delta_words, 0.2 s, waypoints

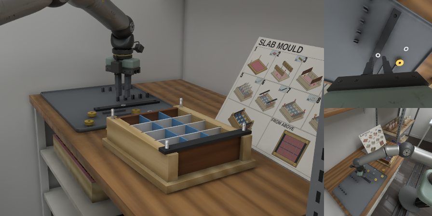R -127 344 1321, 0 100 0, 85 0 -52, 24. Base. Camera 400, 0 29 96, 100 -2 0

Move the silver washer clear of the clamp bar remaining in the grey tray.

R right 1 down 6 B500500500
